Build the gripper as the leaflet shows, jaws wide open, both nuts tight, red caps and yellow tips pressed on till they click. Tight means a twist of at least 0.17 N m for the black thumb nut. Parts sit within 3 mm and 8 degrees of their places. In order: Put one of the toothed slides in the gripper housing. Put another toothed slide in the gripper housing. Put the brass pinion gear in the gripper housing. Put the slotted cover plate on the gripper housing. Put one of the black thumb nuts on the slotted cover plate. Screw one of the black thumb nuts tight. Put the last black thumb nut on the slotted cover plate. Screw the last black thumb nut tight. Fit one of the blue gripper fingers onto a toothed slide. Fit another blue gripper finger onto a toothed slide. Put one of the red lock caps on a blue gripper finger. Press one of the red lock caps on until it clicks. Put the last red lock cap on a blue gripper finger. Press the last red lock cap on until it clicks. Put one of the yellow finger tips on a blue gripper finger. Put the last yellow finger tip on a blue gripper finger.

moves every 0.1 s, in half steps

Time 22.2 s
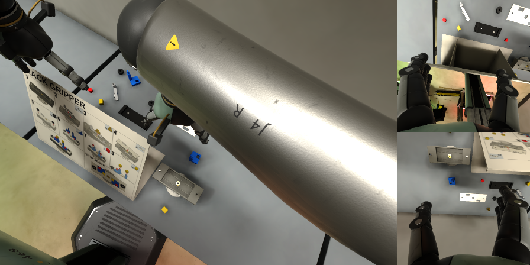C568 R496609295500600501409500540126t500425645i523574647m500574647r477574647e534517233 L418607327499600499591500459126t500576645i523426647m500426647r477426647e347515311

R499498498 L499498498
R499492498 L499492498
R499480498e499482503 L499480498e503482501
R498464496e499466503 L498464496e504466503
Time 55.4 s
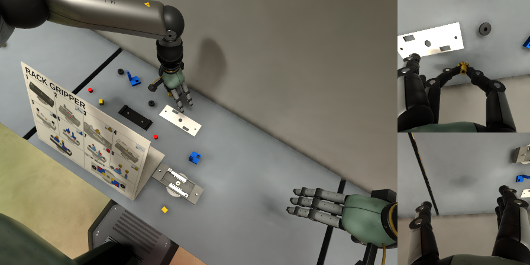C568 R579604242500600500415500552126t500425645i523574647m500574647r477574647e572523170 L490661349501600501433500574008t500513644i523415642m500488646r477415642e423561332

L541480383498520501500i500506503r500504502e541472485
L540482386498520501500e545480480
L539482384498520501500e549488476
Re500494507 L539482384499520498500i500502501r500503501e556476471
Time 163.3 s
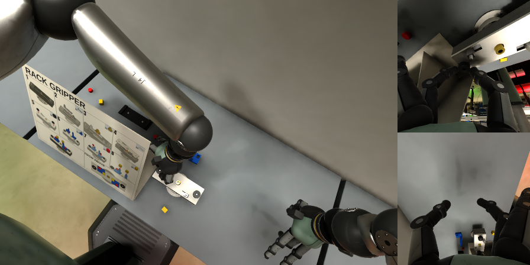C568 R576641238500600500447500415052t500465645i523603629m500534647r477603629e578549168 L483656276468594487535499406021t500520645i523397629m500482647r477398629e450550316

L497498500502506499500t500499500m500506500
L497498500500512500500
L497500500500522500500t500498499m500502499
L498500497500536500500t500493497i500502502m500508496r500501501
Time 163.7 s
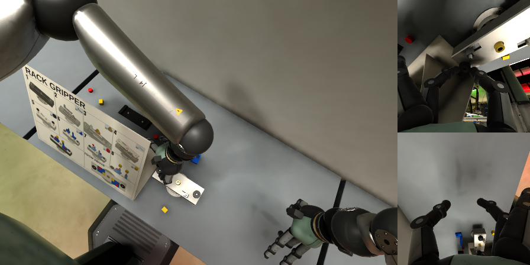C568 R576641238500600500447500415052t500465645i523603629m500534647r477603629e578549169 L483656276467594491525500403018t500520645i523397629m500484647r477398629e452549314

L498500494500552500500t500493498i500504504r500503503
L498498494500574500500t500493498i500505504r500504504
L498498494502592499500i500506505r500504503
L497500492503596500500r500503502
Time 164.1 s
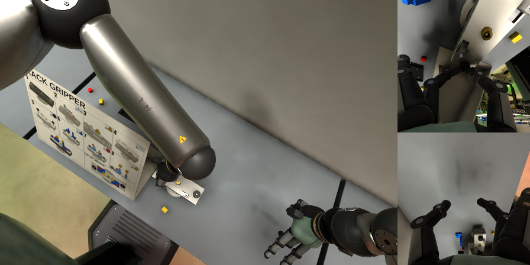C568 R576641238500600500447500415052t500465645i523603629m500534647r477603629e578549169 L483656276467594509473500404011t500516644i523403633m500487645r477402633e459543305

L494500492501594502500i500505504m500506498r500501501
L495500494500580500500t500496499m500508498r500499499
L495502496500562500500t500496499i500504503m500509497r500499499
L495502496500534500500t500496499i500503502m500510497r500501501
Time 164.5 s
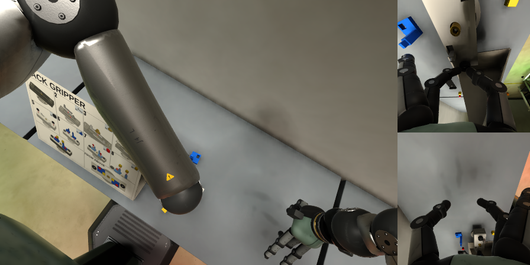C568 R576641238500600500447500415052t500465645i523603629m500534647r477603629e578549169 L483656275478594527423500436007t500513643i523407637m500488645r477405636e464537296

Lt500496499i500503502m500511496r500504503
Lt500495498i500503502m500512495r500505503
L496502498500500500500i500504502m500513494r500503502
Lt500494498r500502501
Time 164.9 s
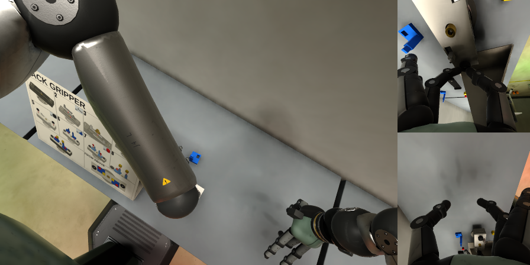C568 R576641238500600500447500415052t500465645i523603629m500534647r477603629e578549169 L483656275479594528420500440007t500513643i523410639m500488645r477409639e465536296

L496498498t500497499i500498499m500509496r500497498
L496494498499494498500t500502501i500490493m500500499r500492494
L496492498499472498500t500506502i500487491m500494501r500489491
L497494500500446500500t500507502i500490492m500493502r500491492
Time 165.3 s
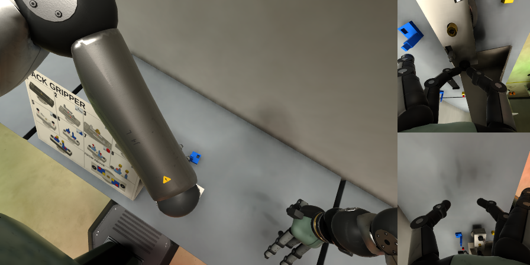C568 R576641238500600500447500415052t500465645i523603629m500534647r477603629e578549169 L483655275477594526425500434010t500515644i523404635m500487645r477403634e464536297

L499498506500420500500t500505501i500493494
L500500507499402498500r500497498
L498502507499394498500m500499500
L496504508499396498500
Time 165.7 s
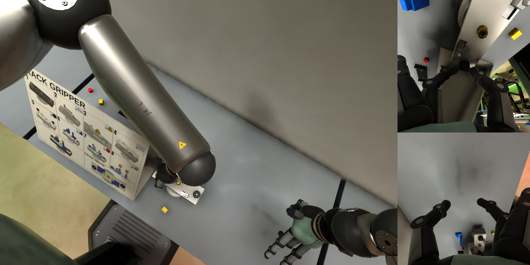C568 R576641238500600500447500415052t500465645i523603629m500534647r477603629e578549169 L483655275466594505485500401020t500520645i523398629m500482647r477397628e458544307

L495506506499414498500
L494506502500434500500
L497504500500462500500
hold
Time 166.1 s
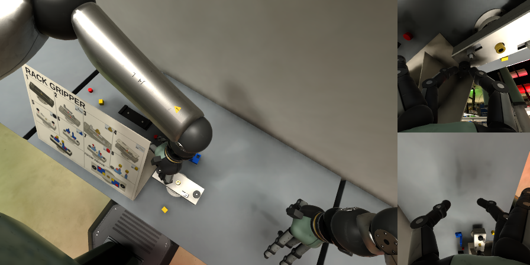C568 R576641238500600500447500415052t500465645i523603629m500534647r477603629e578549168 L482656276468594488534500406020t500520645i523397629m500482647r477397629e450550316

hold
L497500500
Lm500502500
L496498501500502500500m500506500
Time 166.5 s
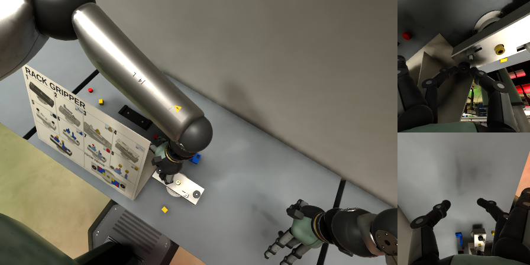C568 R576641238500600500447500415052t500465645i523603629m500534647r477603629e578549169 L483657276468594488535500406021t500520645i523397629m500481647r477397629e450550316

L497498500500506500500
L496500498500512500500t500495498i500501501m500506497r500501501
L498500497500522500500t500493498i500505504m500507497r500503503
L498500497500536500500t500492498i500506505m500508497r500504504
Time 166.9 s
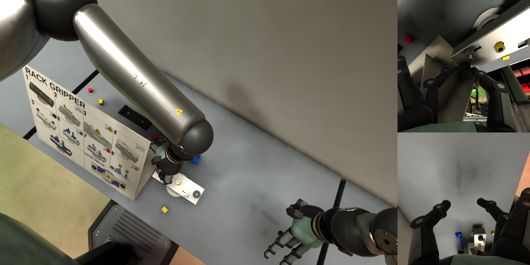C568 R576641238500600500447500415052t500465645i523603629m500534647r477603629e578549169 L483656276467594490528500404018t500520645i523398629m500484647r477398629e452549314

L498500494502552499500i500506505r500505504
L498500494502574499500i500506505r500505504
L497500492500592500500i500506505m500508497
L497500492501598502500t500495499
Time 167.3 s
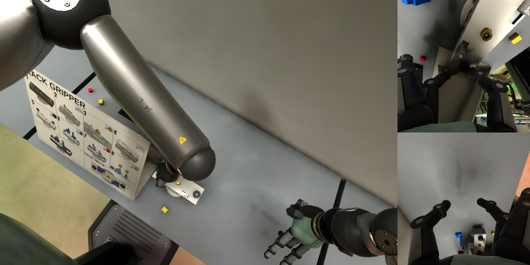C568 R576641238500600500447500415052t500465645i523603629m500534647r477603629e578549169 L483656275467594509474500403014t500517644i523406636m500485646r477406637e460543305

L495500494501596502500i500501500
L495500494500582500500i500497498m500507498r500497498
L494502495500562500500t500496499i500498498m500507498
L495502496500534500500t500496498i500502501m500508497r500498498
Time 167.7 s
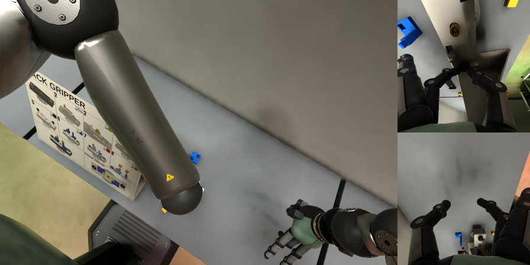C568 R576641238500600500447500415052t500465645i523603629m500534647r477603629e578549169 L483656275477594527424500435010t500515644i523405635m500487645r477405636e464537296

L496502498499512498500t500495498i500501501m500510496r500501500
Lt500495498m500511496r500502501
Li500497498m500512495r500506504
L496502498500500500500t500495498r500506504
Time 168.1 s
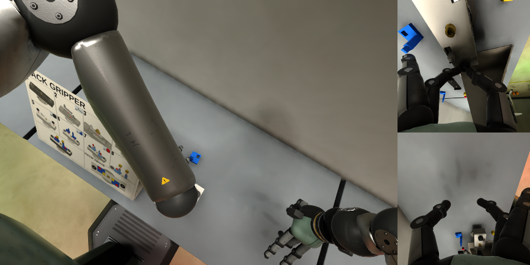C568 R576641238500600500447500415052t500465645i523603629m500534647r477603629e578549169 L483656275479594527420500440007t500513643i523407638m500488645r477408637e464536296

L496498498t500498499i500498498m500508497r500501501
L496494498500496500500t500503501i500493494m500500499r500492494
L496494498500474500500t500506502i500492493m500495501r500488491
L497494500500446500500t500507502i500492494m500494501r500489491
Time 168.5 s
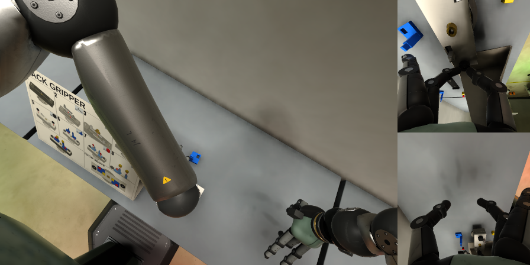C568 R576641238500600500447500415052t500465645i523603629m500534647r477603629e578549169 L483656275477594526425500434011t500515643i523406636m500486645r477404634e464537297

L501496504499420498500m500494501
L500500507499404498500m500497501
L499502508499394498500i500496497r500499499
L498504507500396500500i500496496
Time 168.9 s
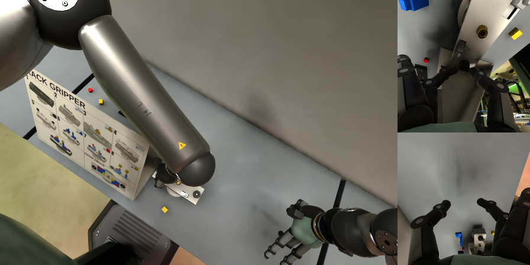C568 R576641238500600500447500415052t500465645i523603629m500534647r477603629e578549169 L483655275467594509475500403020t500519645i523401633m500481646r477398629e458544307

L495504506500414500500
L494506502499434498500m500501500
L497504500499462498500
L497502500
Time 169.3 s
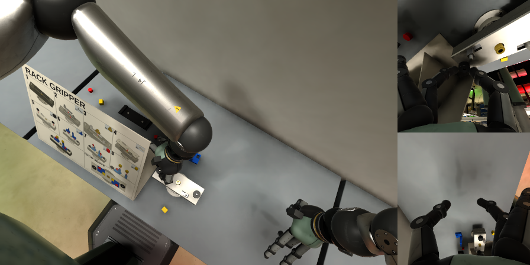C568 R576641238500600500447500415052t500465645i523603629m500534647r477603629e578549168 L483656276468594488535500406020t500520645i523398629m500482647r477398629e450550316

hold
hold
hold
hold
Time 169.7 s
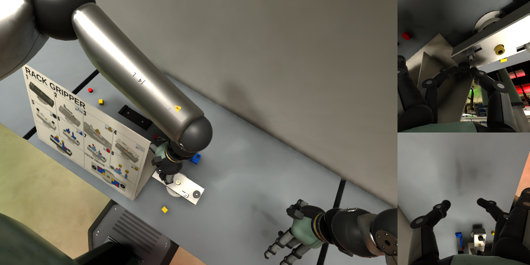C568 R576641238500600500447500415052t500465645i523603629m500534647r477603629e578549169 L483657276468594488535500406021t500520645i523398629m500482647r477398629e450550316

L497498500500502500500t500497499i500501501m500506498r500501501
L497498500500506500500t500494498i500504504m500509497r500505504
L497500500500512500500i500506505r500506505
L498500497500522500500i500506505r500506505
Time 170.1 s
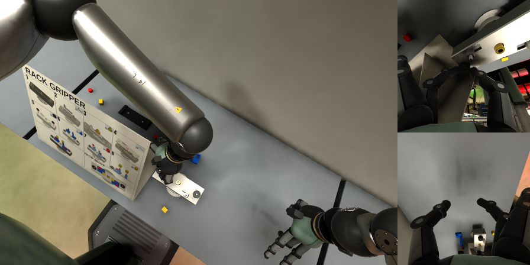C568 R576641238500600500447500415052t500465645i523603629m500534647r477603629e578549169 L483656276467594489530499405017t500519644i523401632m500484646r477401632e451549315

L498500497500536500500i500506505r500506505
L499500496502552499500i500506505r500507505
L498498494502574499500r500507504
L497500492501592502500i500501500r500505503
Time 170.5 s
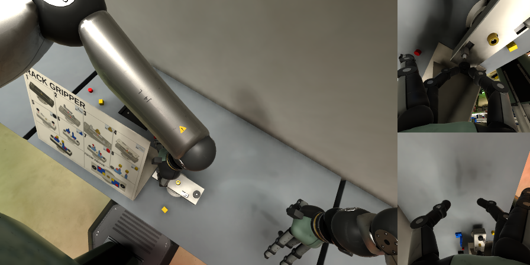C568 R576641238500600500447500415052t500465645i523603629m500534647r477603629e578549169 L483656276466594500501500400015t500518644i523407637m500485646r477408637e457545308

L497500492501598502500i500498498r500502501
L496500491500596500500i500496497r500499500
L494500492500582500500t500497499m500506498r500498499
L494500495500562500500t500496499m500507498r500499500
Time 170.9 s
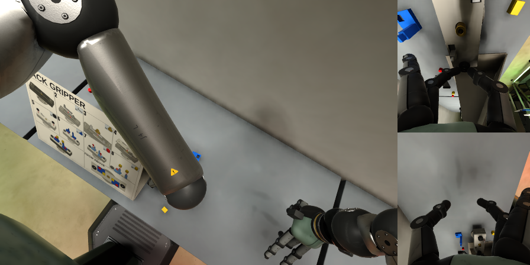C568 R576641238500600500447500415052t500465645i523603629m500534647r477603629e578549169 L483656275474594522435500424011t500516643i523408638m500487645r477410639e464538297

L495502496500534500500t500496499i500498498m500508498r500502501
Lt500496499i500501500m500509497r500503502
L495502496498502501500t500496499m500510497r500503502
Lt500495499i500499499m500511496r500504502
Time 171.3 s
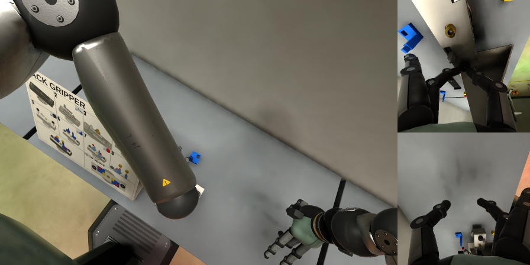C568 R576641238500600500447500415052t500465645i523603629m500534647r477603629e578549169 L483656275479594528420500440008t500513643i523410639m500488645r477412640e465536296

Lt500495498i500498499m500512495
L495502496i500496497
L495498496t500498499m500508496r500496498
L495494496499494498500t500503501i500494495m500501500r500489493
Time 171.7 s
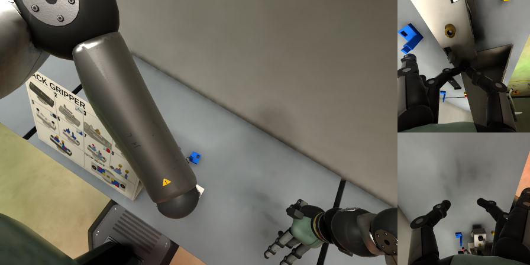C568 R576641238500600500447500415052t500465645i523603629m500534647r477603629e578549169 L483656275479594528420500440008t500513643i523408638m500488645r477414641e465536296

L496494498499472498500t500506502i500491493m500495501r500487491
L497494500499446498500t500507502i500490492m500494501r500487490
L498498504499420498500m500494501
L499500506499402498500m500497501
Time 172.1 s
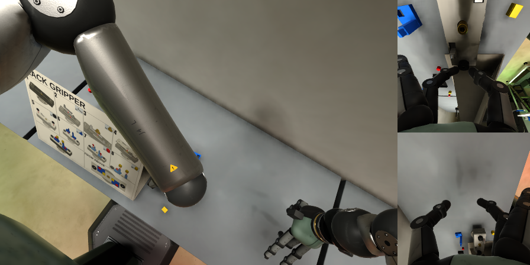C568 R576641238500600500447500415052t500465645i523603629m500534647r477603629e578549169 L483655275471594518447500415018t500519644i523398630m500482646r477399631e462539301

L499502508498394501500
L496504508497396500500
L495506506499412498500
L495506504500434500500
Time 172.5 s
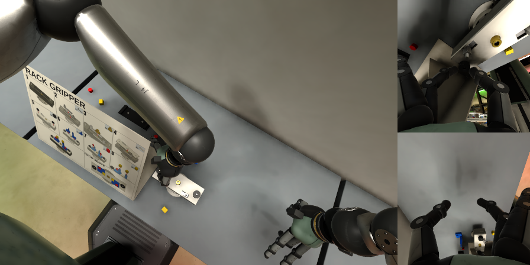C568 R576641238500600500447500415052t500465645i523603629m500534647r477603629e578549169 L482656276467594493519499402021t500520645i523397629m500481647r477398629e452548313

L497502500500464500500
L497500500502488499500
hold
L497500500500500500500
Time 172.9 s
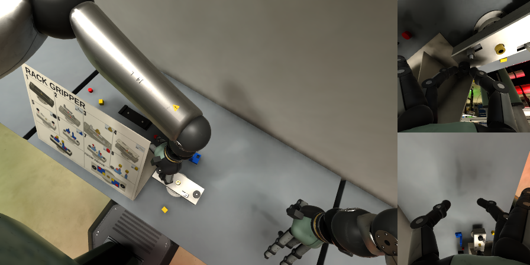C568 R576641238500600500447500415052t500465645i523603629m500534647r477603629e578549168 L483657276469594488535500406021t500520645i523397629m500481647r477398629e450550316

Lm500502499
L497500500500502500500m500506500
L497498500500506500500
L496498498500514500500t500498500m500502499
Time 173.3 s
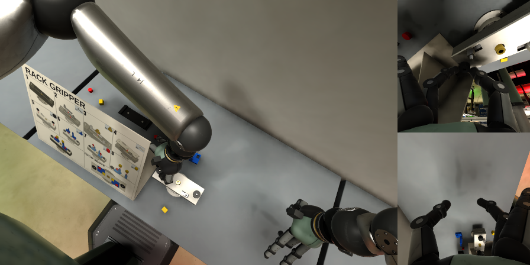C568 R576641238500600500447500415052t500465645i523603629m500534647r477603629e578549169 L483657276468594488534499406019t500521645i523397629m500483647r477398629e450550316

L498500497500522500500t500494498i500502501m500507496r500503502
L499500496500536500500i500503503r500505504
L499500496500552500500t500494498i500504504m500508497
L498498494502574499500i500506505r500503503
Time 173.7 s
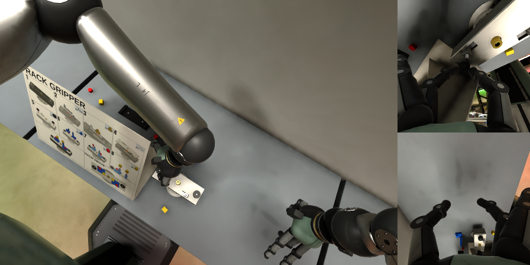C568 R576641238500600500447500415052t500465645i523603629m500534647r477603629e578549169 L483657276466594497507499400017t500519644i523400631m500484646r477402633e455547311

L498498494502590499500i500503503r500503503
L498498494500598500500r500505504
L495500494500596500500
L495500494500580500500
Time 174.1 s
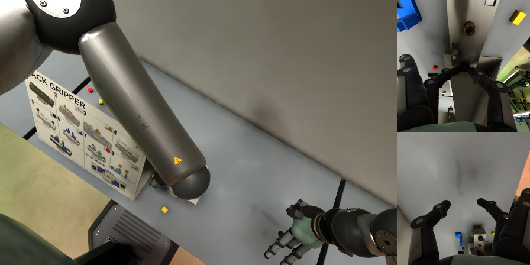C568 R576641238500600500447500415052t500465645i523603629m500534647r477603629e578549169 L483656275472594519441499419012t500516644i523405636m500487645r477406636e462539300

L494502495500562500500t500496499i500499499m500507498r500503502
L495502496500534500500t500496499m500508498r500503502
Lt500496499i500501500m500509497r500504502
Lt500496499m500510497r500504502
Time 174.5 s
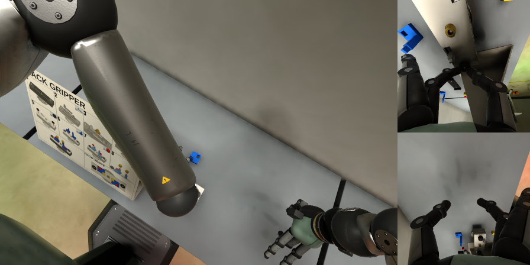C568 R576641238500600500447500415052t500465645i523603629m500534647r477603629e578549169 L483656275479594527420500440008t500514643i523407637m500488645r477410639e464536296

Lt500496499i500500499m500511496r500505503
Lt500495499i500496497
L495498496t500498499i500493495m500507497r500498499
L496494498499496498500t500503501i500494496m500499500r500489493
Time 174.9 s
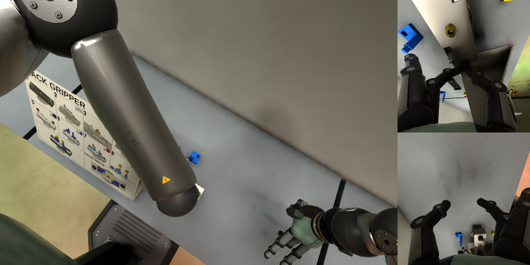C568 R576641238500600500447500415052t500465645i523603629m500534647r477603629e578549169 L483656275479594527420500440007t500513643i523409638m500488645r477414641e464536296

L497494500499474498500t500506502i500490492m500494501r500485490
L497494500500446500500t500507502m500493502r500487490
L498498504500418500500t500505501i500495496
L499500506499400498500i500496497
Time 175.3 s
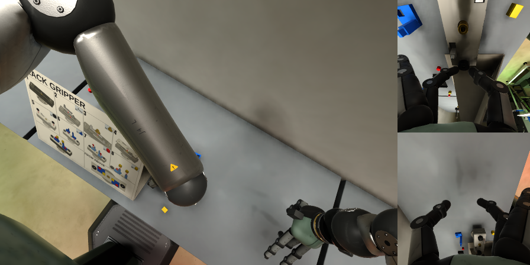C568 R576641238500600500447500415052t500465645i523603629m500534647r477603629e578549169 L483655275471594518448500415019t500519645i523400631m500482647r477399631e462539301

L498502507499394498500
L496504508498394501500
L495504506498412501500
L494506502500434500500
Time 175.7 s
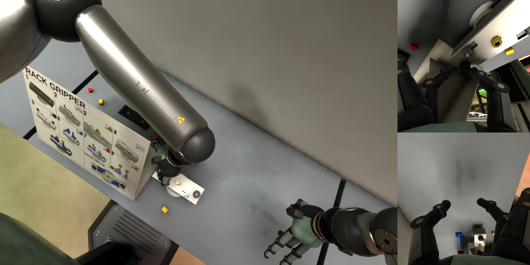C568 R576641238500600500447500415052t500465645i523603629m500534647r477603629e578549169 L483656276466594493520499402021t500520645i523398629m500482647r477399630e453548313

L496504501502462499500
L497500500
hold
Lt500499500
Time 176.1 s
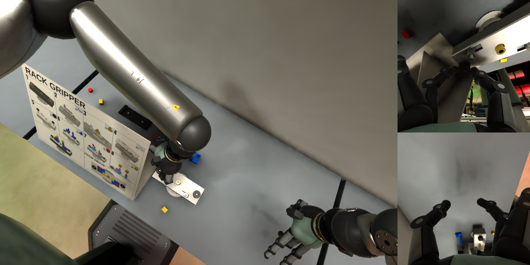C568 R576641238500600500447500415052t500465645i523603629m500534647r477603629e578549168 L482656276468594488536500407021t500521645i523398629m500481647r477399630e450550316

hold
hold
L496500501500502500500t500501500m500505499
L497500500500506500500m500506499
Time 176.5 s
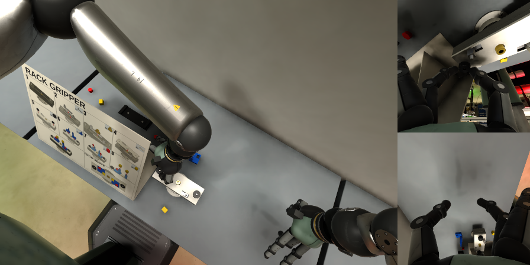C568 R576641238500600500447500415052t500465645i523603629m500534647r477603629e578549169 L482657276468594488535500406021t500521645i523397629m500482647r477399630e450550316

L499500498500512500500m500506500
L498500497500522500500t500496499m500504498r500499499
L498498497500536500500t500493498i500504503m500508496r500501501
L498498494500552500500i500506505r500502502
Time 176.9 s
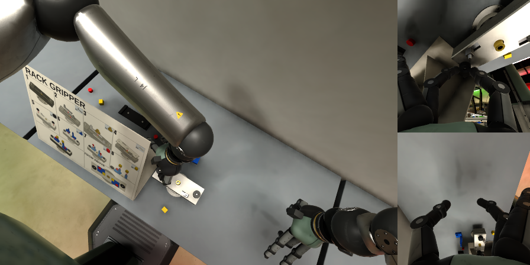C568 R576641238500600500447500415052t500465645i523603629m500534647r477603629e578549169 L483656276466594493519499402017t500520645i523399630m500485646r477399631e453548313

L498500494500572500500i500506505m500507498r500503502
L497500492500590500500i500505504r500503502
L498500491502598499500i500505503m500507498
L496502491502596499500t500496499i500505503m500508497r500505504
